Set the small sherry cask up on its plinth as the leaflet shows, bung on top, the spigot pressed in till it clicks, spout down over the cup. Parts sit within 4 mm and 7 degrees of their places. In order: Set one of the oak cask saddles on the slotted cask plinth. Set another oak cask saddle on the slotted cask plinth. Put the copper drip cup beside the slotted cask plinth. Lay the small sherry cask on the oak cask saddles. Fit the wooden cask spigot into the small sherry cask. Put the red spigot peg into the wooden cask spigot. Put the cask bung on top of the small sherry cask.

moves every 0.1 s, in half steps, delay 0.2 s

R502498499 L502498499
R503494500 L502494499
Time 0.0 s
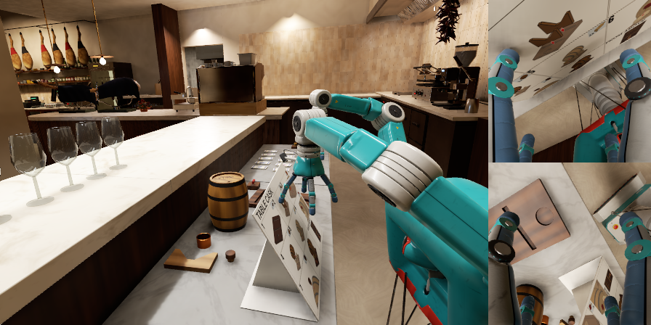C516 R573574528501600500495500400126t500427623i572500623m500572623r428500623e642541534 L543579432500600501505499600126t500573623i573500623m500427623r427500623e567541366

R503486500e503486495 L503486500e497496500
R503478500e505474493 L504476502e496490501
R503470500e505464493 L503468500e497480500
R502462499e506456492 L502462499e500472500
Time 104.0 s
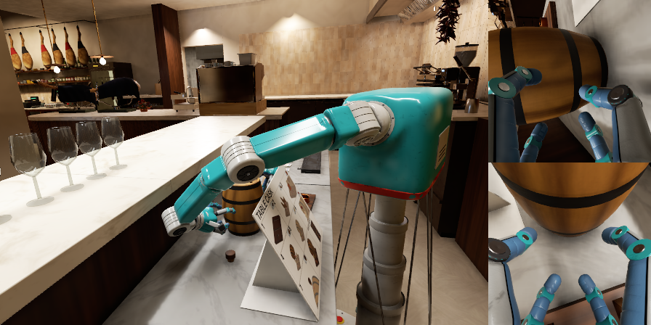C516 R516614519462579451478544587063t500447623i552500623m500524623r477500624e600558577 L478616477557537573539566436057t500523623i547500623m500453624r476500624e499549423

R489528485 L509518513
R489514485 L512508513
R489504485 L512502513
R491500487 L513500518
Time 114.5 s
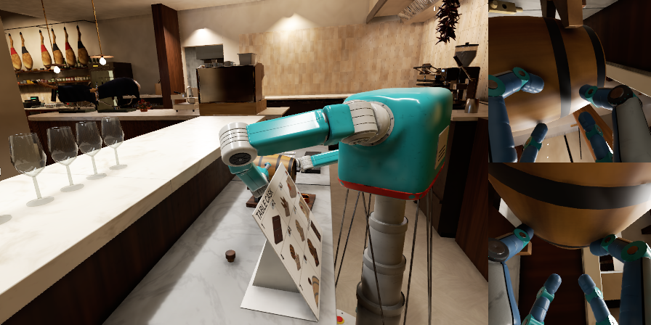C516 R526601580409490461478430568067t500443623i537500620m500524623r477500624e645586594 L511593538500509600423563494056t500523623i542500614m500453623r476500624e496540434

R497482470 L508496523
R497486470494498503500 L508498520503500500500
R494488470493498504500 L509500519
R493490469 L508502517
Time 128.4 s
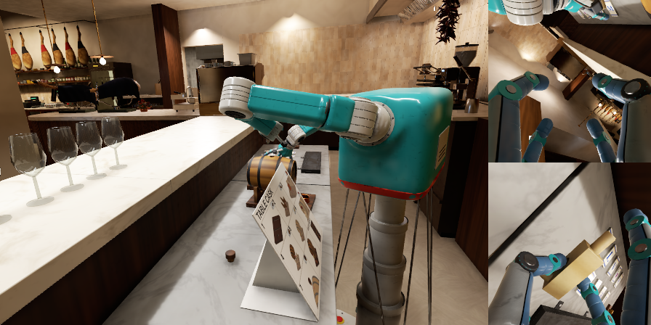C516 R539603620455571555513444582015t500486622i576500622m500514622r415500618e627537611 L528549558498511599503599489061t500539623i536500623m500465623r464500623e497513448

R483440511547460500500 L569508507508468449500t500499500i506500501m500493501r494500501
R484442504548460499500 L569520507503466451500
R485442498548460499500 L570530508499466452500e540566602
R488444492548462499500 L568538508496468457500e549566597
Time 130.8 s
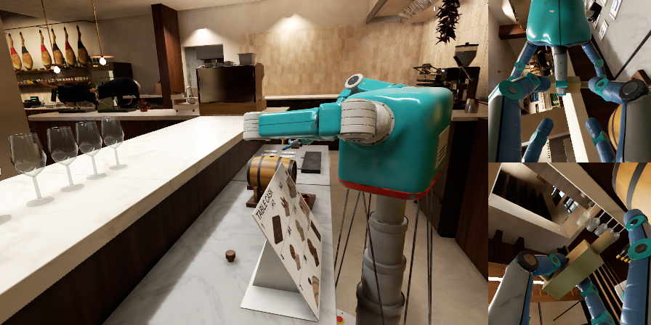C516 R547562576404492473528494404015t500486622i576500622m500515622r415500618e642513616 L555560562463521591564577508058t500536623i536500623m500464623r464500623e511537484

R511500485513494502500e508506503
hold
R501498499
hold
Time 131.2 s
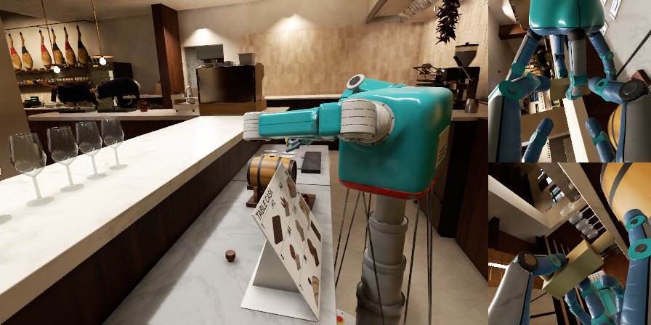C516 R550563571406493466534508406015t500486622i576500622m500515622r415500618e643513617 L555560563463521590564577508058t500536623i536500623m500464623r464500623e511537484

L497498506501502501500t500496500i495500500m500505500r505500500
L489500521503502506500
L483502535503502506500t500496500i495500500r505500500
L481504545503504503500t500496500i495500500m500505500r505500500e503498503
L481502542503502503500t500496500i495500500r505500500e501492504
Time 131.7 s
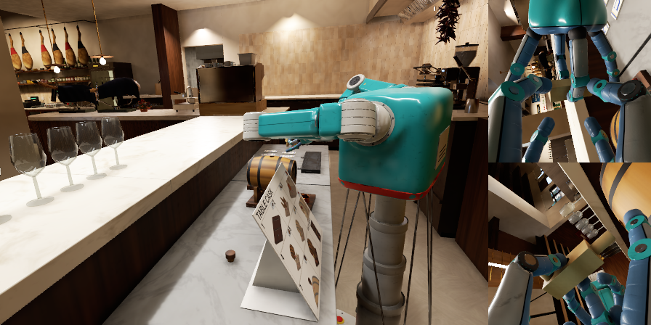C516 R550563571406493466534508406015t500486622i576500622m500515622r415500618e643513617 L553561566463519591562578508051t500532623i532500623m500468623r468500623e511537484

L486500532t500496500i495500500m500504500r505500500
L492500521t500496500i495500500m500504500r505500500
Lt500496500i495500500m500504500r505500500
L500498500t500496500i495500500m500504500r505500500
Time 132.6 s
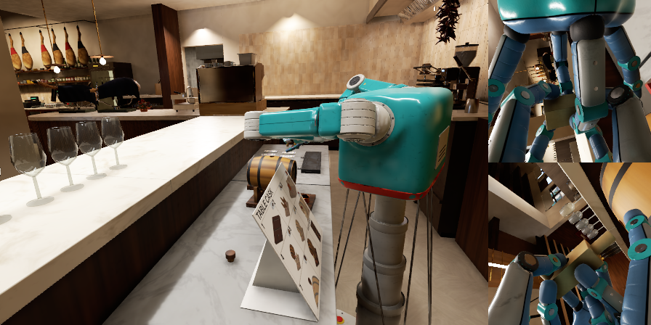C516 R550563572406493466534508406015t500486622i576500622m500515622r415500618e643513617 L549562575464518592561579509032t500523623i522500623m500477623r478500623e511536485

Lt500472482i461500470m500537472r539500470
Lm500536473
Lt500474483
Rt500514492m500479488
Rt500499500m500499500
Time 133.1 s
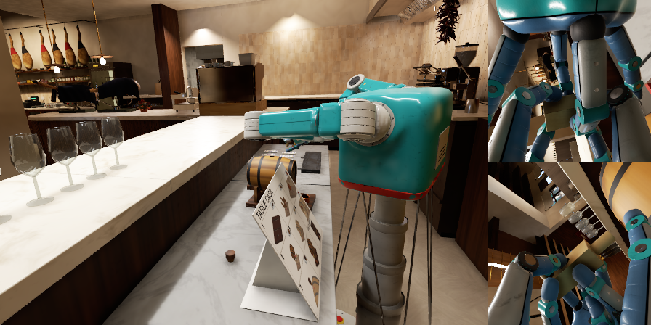C516 R550563571406493466534508406015t500486622i576500622m500515622r415500618e643513617 L549562575464518592561579509028t500521622i520500622m500480622r480500622e511536485

Rt500498500m500501500
Rt500497500m500502500
Rt500497500m500502499
Rt500492500i506500497m500508499r497500498
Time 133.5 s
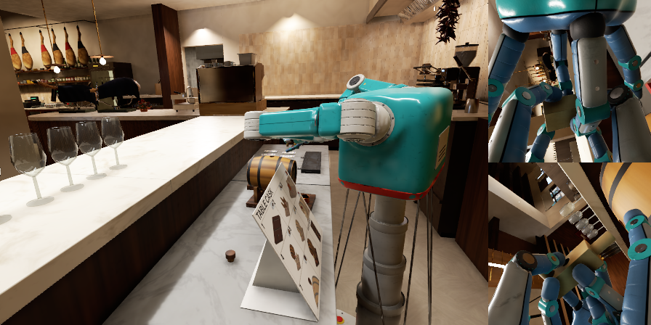C516 R550563572406493466534508406021t500483622i576500622m500518623r415500618e643513617 L549562575464518592561579509027t500520621i520500622m500480622r480500622e511536485

Rt500488501i511500494m500514500r494500496
Rt500490501i512500493m500512500
Rt500494501i511500493m500507501r496500497
Rt500497500i509500493r497500497
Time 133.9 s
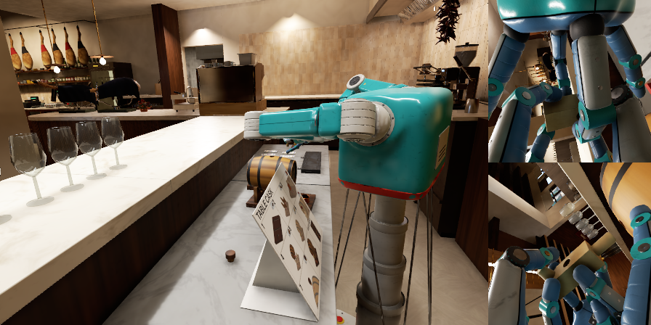C516 R550563572406493466534508406043t500472623i585500617m500529623r411500615e644513617 L549562575464518592561579509027t500520621i520500622m500480622r480500622e511536485

Ri508500494r497500497
Rt500499500r496500497
R507498499
R517498503
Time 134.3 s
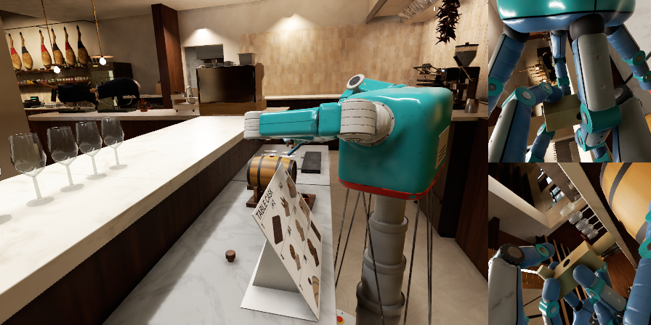C516 R550563572406493466534508406048t500470623i596500609m500531623r411500614e643513617 L549562575464518592561579509027t500520621i520500622m500480622r480500622e511536485

R535498511r497500497
R554498521r497500497e565512514
R562490535503500503500r497500497e580504513
R556472549505500509500r498500498e576490506
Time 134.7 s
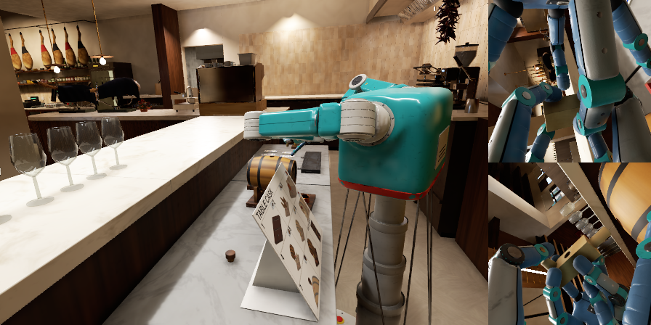C516 R557563574406493466534508406048t500469623i596500609m500531623r408500612e651514619 L549562575464518592561579509027t500520621i520500622m500480622r480500622e511536485

R529448555512502513500r496500496e569486501
R493428561519508515500
R462414554525512509500 L514498495490500498500
R436408534530518500500 L539500489473500498500
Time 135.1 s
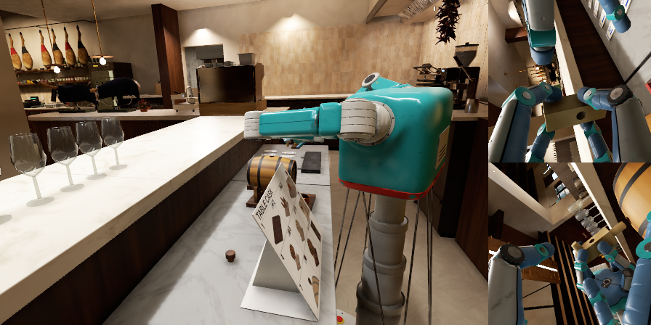C516 R563553586406488468530519406048t500469623i596500609m500531623r408500612e666511619 L549561575464518592561579509027t500520621i520500622m500480622r480500622e511536485

R423412511532524490500e472438482 L559498484462502497500e527462538
R424422491529524479500e453418470 L570496484455506498500t500475484i463501472r538501470
R424434480525522468500e440394452 L570492484452510498500
R422438480520518457500e427372426 L569484486449520501500
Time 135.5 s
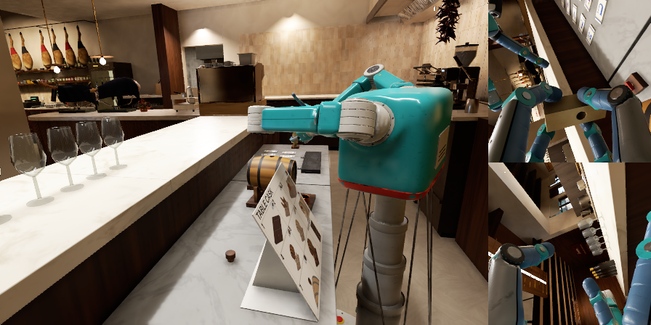C516 R547536590402501481518538409048t500469623i596500609m500531623r408500612e661498615 L560562572466541585562577488027t500520621i520500622m500480622r480500622e516529491

R420444481516512450500 L564478487450532505500
R417452481513498450500 L553472489456542508500
R419470477512484454500 L539474486460546510500
R421496467519472461500 L524484478463548513500
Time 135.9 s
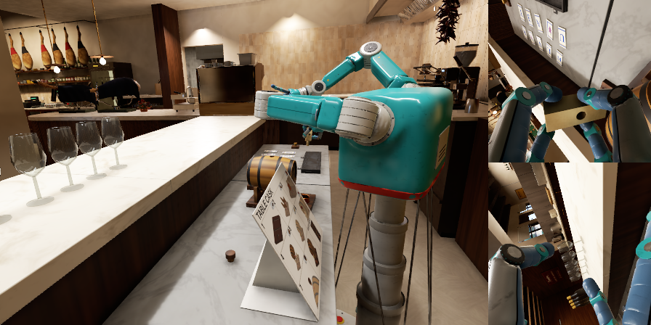C516 R530527587407536489527545415048t500469623i596500609m500531623r408500612e645475599 L574559569481568571552568449027t500520621i520500622m500480622r480500622e522517496

R425518455530462470500 L515498467461548514500
R434534441538458479500 L508514449460546515500
R447546437543458485500 L503526435457546515500
R460556442547458486500 L496534425456546514500
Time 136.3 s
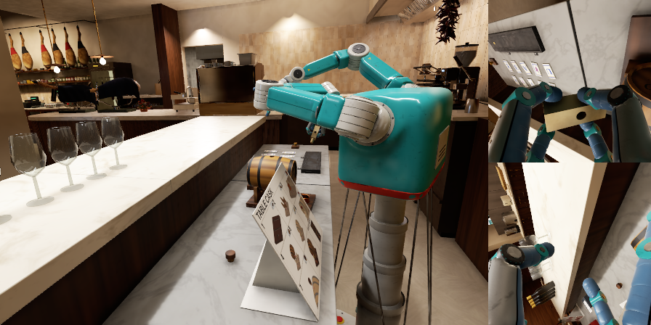C516 R514530577423560478558550436048t500469623i596500609m500531623r408500612e627481595 L578559562495585552522552418027t500520621i520500622m500480622r480500622e521511494

R471566448550460489500 L490538425460546513500
R486576453548460491500 L486540429466550513500
R502584455547460492500 L486542437471556513500
R516590461543462493500 L491554449475558515500
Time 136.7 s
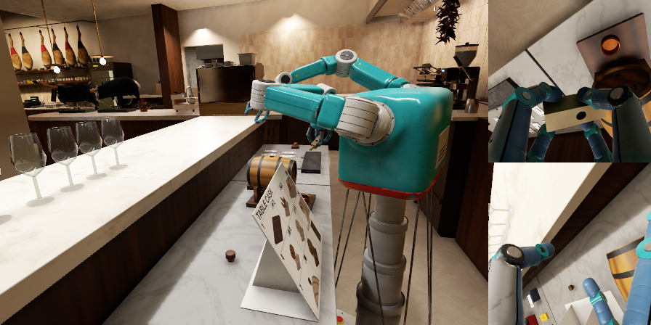C516 R508546566436574480577560478048t500469623i596500609m500531623r408500612e612487588 L576568545500597526486525404027t500520621i520500622m500480622r480500622e517512490

R525594466536466494500 L496566463480558516500
R529584473527474497500 L498580477482556519500
R526566478519482496500 L498590489483558523500
R516534488509490498500 L493592501486556526500
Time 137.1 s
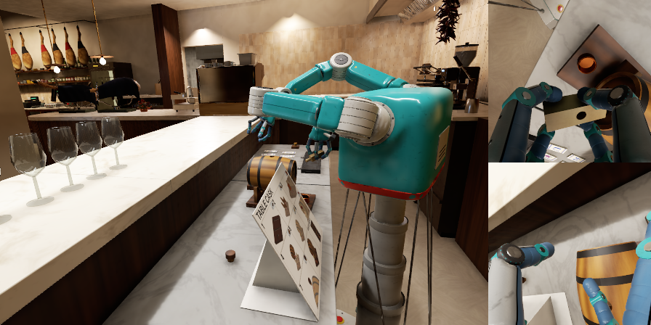C516 R513568558444581485580558517048t500469623i596500609m500531623r408500612e607490583 L574585536494599509440503420027t500520621i520500622m500480622r480500622e517519492

L485590511492554527500
L478578520498550527500
L472564523500542524500
L472542520501528516500
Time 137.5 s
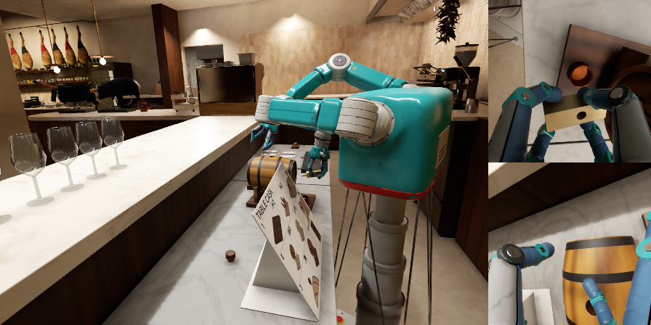C516 R515570558445582486580557520048t500469623i596500609m500531623r408500612e606490582 L570602539479597508417487446027t500520621i520500622m500480622r480500622e524526498

L478522515502516509500i463501472r538501469
L487506507
Li463501473r538501470
L501496499500500500500
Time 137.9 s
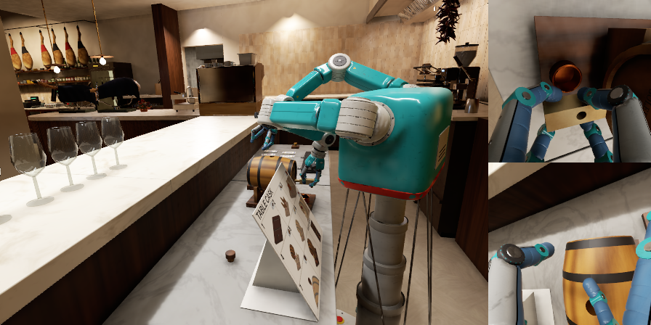C516 R514570558445582486580557520048t500469623i596500609m500531623r408500612e606490582 L565609542473595512411480458027t500520621i520500622m500480622r480500622e525528499

hold
hold
R504508502t500505500m500495500 Li463501472r538501469
R507520502 Li463501472r538501469
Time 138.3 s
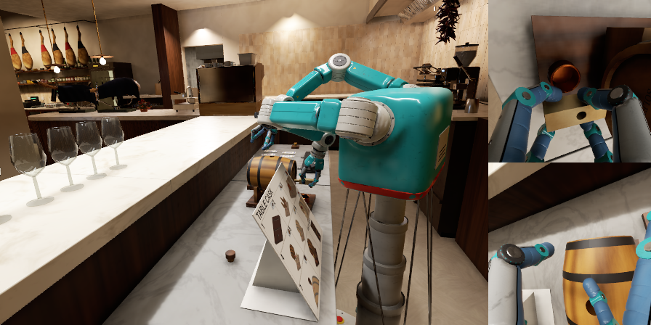C516 R515570558445582486580557520048t500469623i596500609m500531623r408500612e606490582 L565609542473595512411480458027t500520621i520500622m500480622r480500622e525528499

R510530502t500505500m500495500 L501498499i463501473r538501470
R510532502501500501500t500505500m500495500 Li463501473r538501470
R508530503t500504500m500495500 L497506497501500501500i463501472r538501469
R507526502t500505500m500495500 L494514497504502502500i463501472r538501469
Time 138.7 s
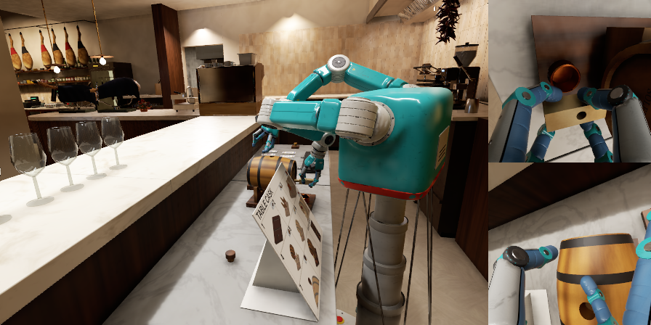C516 R516577558444582486579557520036t500476623i596500609m500526623r408500612e605492582 L565609542473595512411480458027t500520621i520500622m500480622r480500622e525528499

R506524500t500505500m500494500 L493510498i463501473r538501469
R501520499t500505500m500497501 L493502501i463501473r538501469
R501520499t500505500m500499502 L491498502i463501473r538501469
R500520497t500505500m500500502 L491498502i463501473r538501469
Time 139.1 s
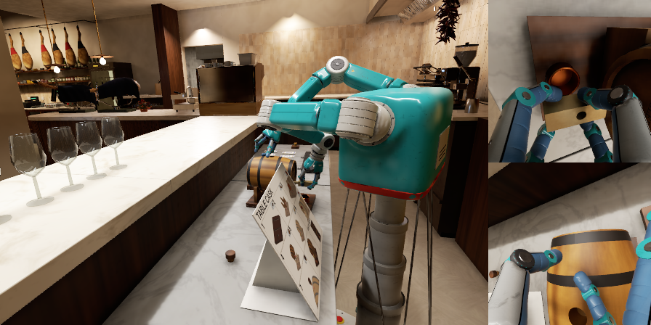C516 R517581559444582486579558520018t500482623i596500609m500513621r408500612e604493581 L563611542472595514411480458027t500520621i520500622m500480622r480500622e524530498

R499518496t500505500m500501503 L491498502i463501473r538501469
Rt500505500m500502503 L491498502i463501473r538501469
Rt500505500m500503504 Li463502473r538501469
Rt500505500m500503504 Li463502473r538501469
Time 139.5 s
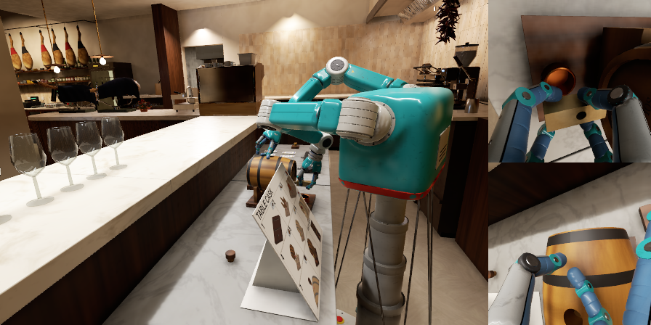C516 R517582559444582486579557520003t500488623i596500609m500504619r408500612e603494581 L562611543472595514411480459027t500520621i520500622m500480622r480500622e523530498

Rt500505500m500502504 Li463502473r538501469
Rt500505500m500501503 Li463502473r538501469
R497508494t500505499 Li463502473r538502469
Rt500506497i499500501m500499500r497500498 L503498497i463502473r538502469
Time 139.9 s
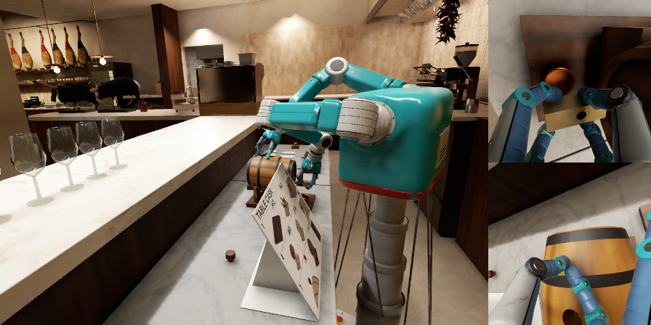C516 R517583559444582486579557520000t500492624i596500609m500501621r408500612e603494581 L562611543472595514411480459027t500520621i520500622m500480622r480500622e523530498

Rt500507496i497500502r499500499 L507498496i463502473r538502469
Ri496500503m500499499r501500500 L512498495i463502473r538502469
Rt500506497i497500503r502500502 L512496495i463502473r538502469
Ri495500504m500500499r505500503 L507496496i463502473r538502469
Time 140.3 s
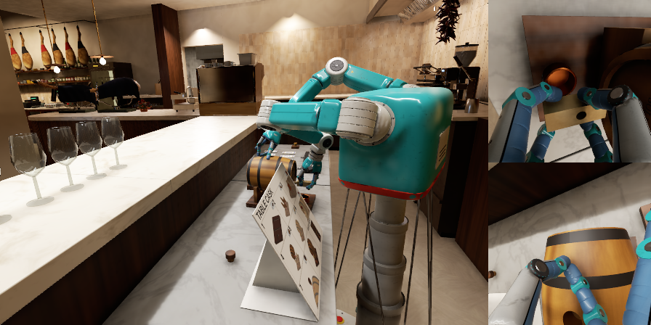C516 R517583559444582486579557520000t500492624i593500611m500500621r407500612e603494581 L563611542472595514411480458027t500520621i520500622m500480622r480500622e524530498

Ri495500504r505500504 Li463502473r538502469
Rt500505497i497500502m500501500 Li463502473r538502469
Ri498500501r502500502 Li463502473r538502469
Ri499500501 Li463502473r538502469
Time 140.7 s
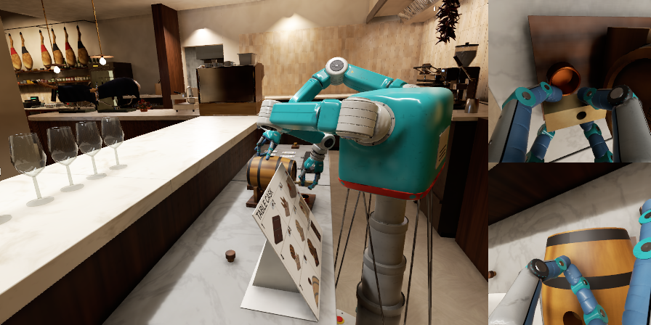C516 R517583559444582486579557520000t500492624i588500615m500500620r412500615e603494581 L564611542472595514411480459027t500520621i520500622m500480622r480500622e524530499

Ri498500501r499500499 Li463502473r538502469
Rt500505497r497500498 Li463502473r538502469
Ri499500500m500502500 L497498500i463502473r538502469
Rt500504497r499500499 Li463502473r538502469
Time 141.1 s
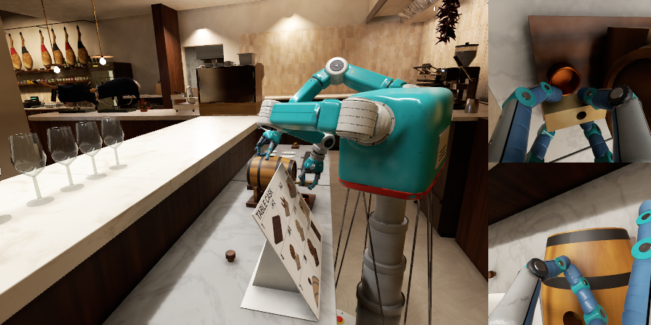C516 R517583559444582486579557520000t500492624i586500616m500500620r412500615e603494581 L564611542472595514411480458027t500520621i520500622m500480622r480500622e524530499

Rr499500499 Li463502473r538502469
Rt500504498 Li463502473r538502469
Rm500503501r502500501 Li463502473r538502469
Rt500504498 Li463502473r538502469
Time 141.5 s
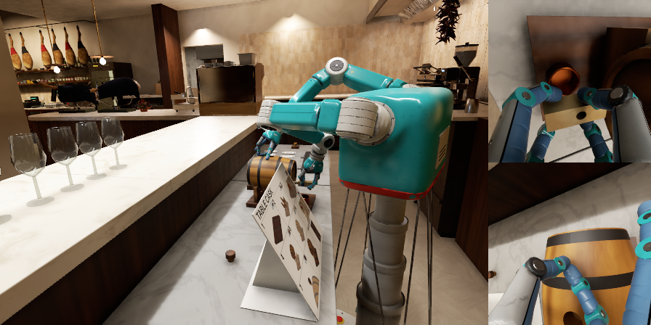C516 R517583559444582486579557520000t500492623i586500616m500500619r410500613e603494581 L564611542472595514411480458027t500520621i520500622m500480622r480500622e524530499

Rr503500502 L497498500i463502473r538502469
Rr502500501 Li463502473r538502469
L496500501i463502473r538502469
Rt500503498 L496498501i463502473r538502468
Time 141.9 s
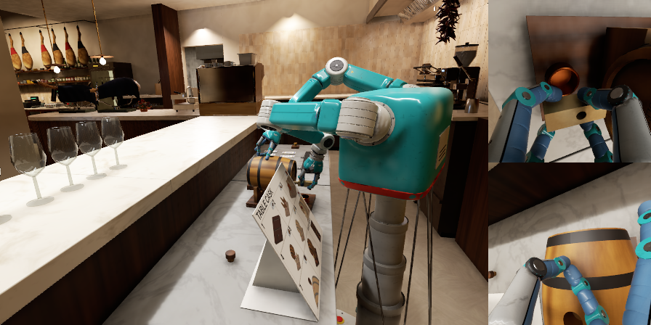C516 R517583559444582486579558520000t500492623i587500616m500500619r413500615e603494581 L563611542472595514411480458027t500520621i520500622m500480622r480500622e524530498

L493498501i463502473r538502468
L493498501i463502473r538502468
L493498501i463502473r538502469e501490501
Rm500504502 L494498503i463502473r538502469e501492501
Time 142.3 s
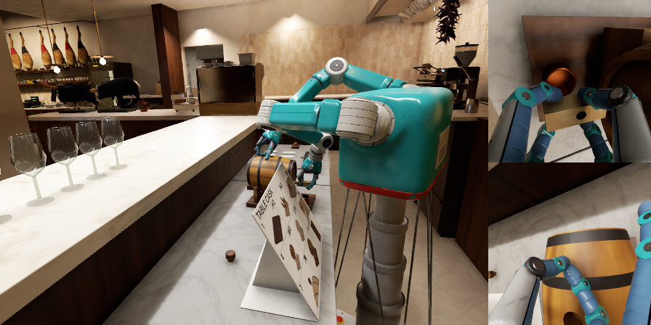C516 R517583559444582486579558520000t500491623i587500616m500500619r414500616e603494581 L562611543472595514411480458027t500520621i520500622m500480622r480500622e523530498

L494498503i463502473r538502469
Li463502473r538502469
Li463502473r538502469
Li463502473r538502469
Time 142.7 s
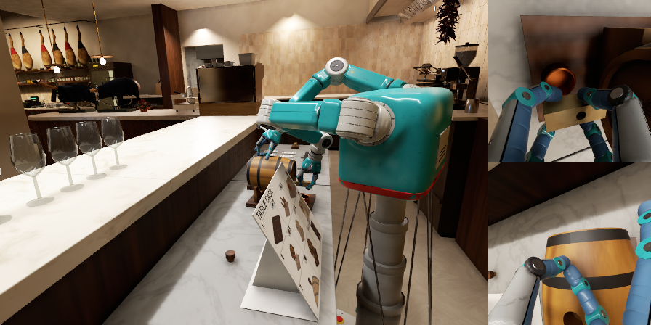C516 R517583559444582486579558520000t500491623i587500616m500500618r414500616e603494581 L562611543473595514411480458027t500520621i520500622m500479622r480500622e524529498

L497496500i463502473r538502469
L501496499i463502473r538502469
Rt500503499 L507498496i463502473r538502468
L510498496i463502473r538502468
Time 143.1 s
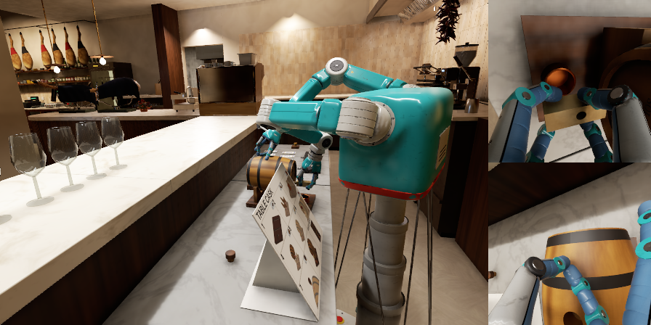C516 R517583559444582486579558520000t500491623i587500616m500500618r414500616e603494581 L562611543472595514411480458027t500520621i520500622m500480622r480500622e524529498

Rt500503498 L510498496i463502473r538502468
Li463502473r538502468
Li463502473r538502468
Li463502473r538502468
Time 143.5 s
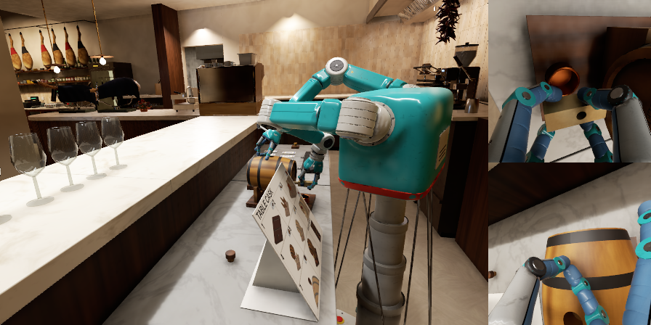C516 R517583559444582486579558520000t500491623i587500616m500500618r414500616e603494581 L564611542472595514411480458027t500520621i520500622m500480622r480500622e525529499

Rt500502499 L500498497i463502473r538502468
Rm500505502 L499498499i463502473r538502468
L497498500501502499500i463502473r538502468
L496496501500502497500i463502473r538502468
L494496500i463503473r538502468
L496498501i463503473r538502468
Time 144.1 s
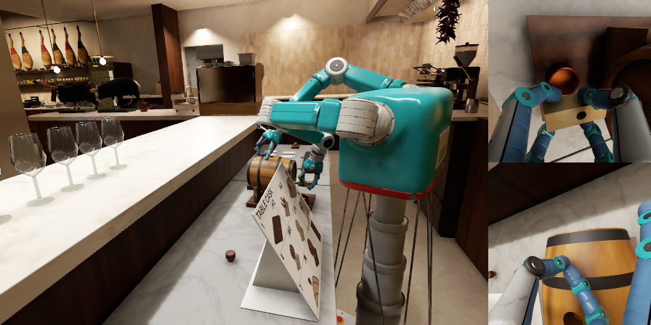C516 R517583559444582486579558520000t500491623i587500616m500500618r414500616e603494581 L563611542473595515411481459027t500520621i520500622m500480622r480500622e524529498

L494498503i463503473r538502468
L494498503i463503473r538502468
L497496500i463503473r538502468
Li463503473r538502468
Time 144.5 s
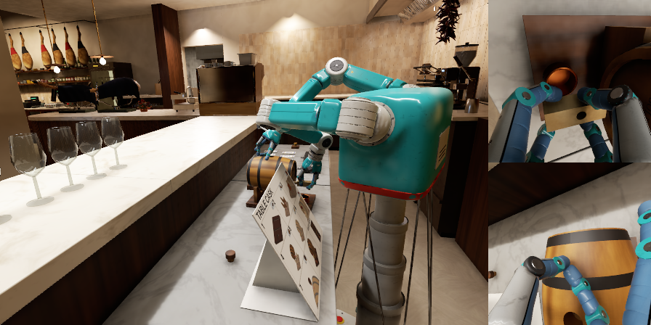C516 R517583559444582486579558520000t500491623i587500616m500500618r414500616e603494581 L562611543473595514411481459027t500520621i520500622m500480622r480500622e523529498

L500496497i463503473r538502468
Li463503473r538502468
L497498497i463503473r538502468
L497500497i463503473r538502468
L499500499i463503473r538502468
Rm500504502 Li463503473r538502468
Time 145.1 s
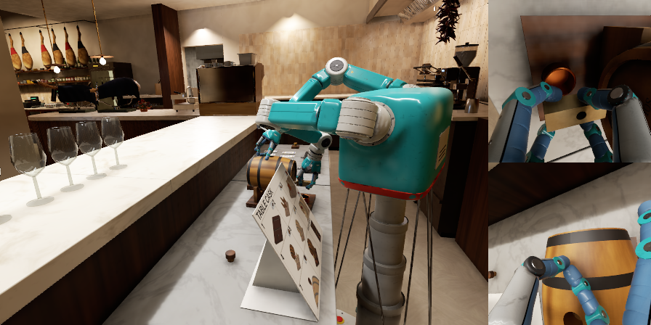C516 R517583559444582486579558520000t500491623i587500616m500500618r414500616e603494581 L562611543474595514410481460027t500520621i520500622m500480622r480500622e523529497

L500500500i463503473r538502468
Rt500503498 Li463503473r538502468
L500498500i463503473r538502468
Rt500503499 L500496500i463503473r538502468
L497496500i463503473r538502468
L494498500i464503473r538502468
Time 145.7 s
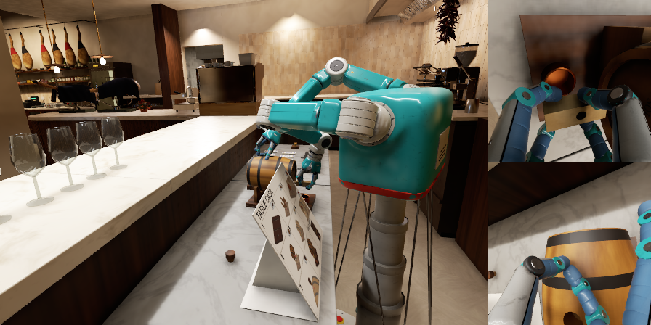C516 R517583559444582486579558520000t500491623i587500616m500500618r414500616e603494581 L562611543473595514411481459027t500520621i520500622m500480622r480500622e523529498

Li464503473r538502468
L499498499i464503473r538502468
Li464503473r538503468
Li464503474r538503468
R500510497 L497498500i464503474r538503468
R499518496 L490498501i464503474r538503468
R500522494 L484498504i464503474r538503468
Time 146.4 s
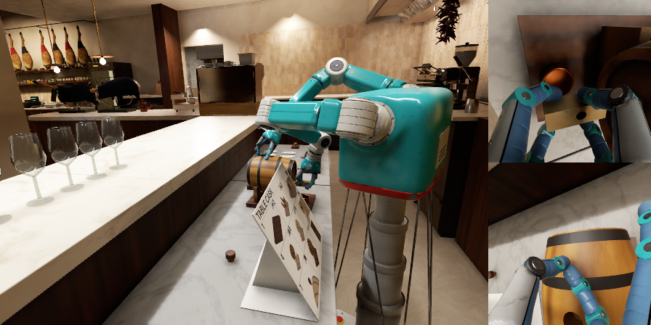C516 R517583559444582486579558520000t500491623i587500616m500500618r414500616e603494581 L561611543473595514411481460027t500520621i520500622m500480622r480500622e523529497

R499522496m500506503 L483498505i464503474r538503468
R499520496 L481498506i464503474r538503468
R500518494 L479498506i464503474r538503468
R502518493t500504498 L480498505i464503474r538503468
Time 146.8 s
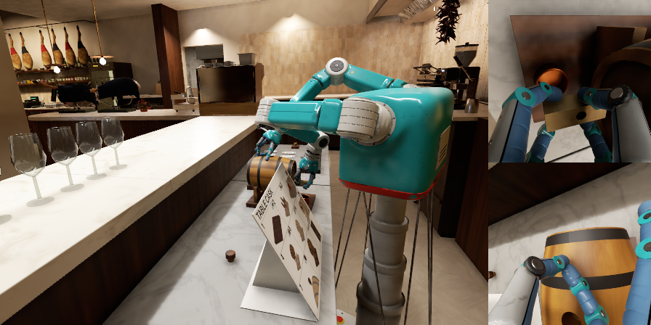C516 R517583559444582486579558520000t500490624i587500616m500498616r414500616e603495581 L559611544473595514411481459027t500520621i520500622m500480622r480500622e521529496

R506518492 L480498505i464503474r538503468
R507518490 L477498508i463503474r538503468
R507518490 L474498507i463503474r538503469
R509518489 L479496506i463503474r538503469
